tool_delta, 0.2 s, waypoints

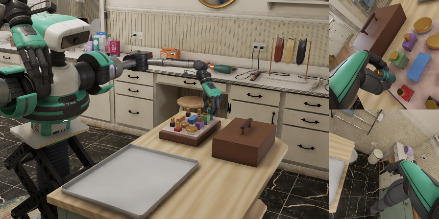R -332 262 1033, 0 100 0, 63 0 -77, 96, tips 15 -12 123, 21 106 124, 4 106 125, -13 107 122, -28 104 102. L 220 604 1745, 1 100 0, -52 1 85, 22, tips 15 -27 124, 23 -63 125, 6 -64 125, -10 -43 56, -22 -42 51. Base. Camera 691, 0 32 95, 100 -1 0

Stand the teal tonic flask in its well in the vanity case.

R500500500500500498500 L500500515500500500505t500502500i500498500m500497501r500500500l501500500 B500500500
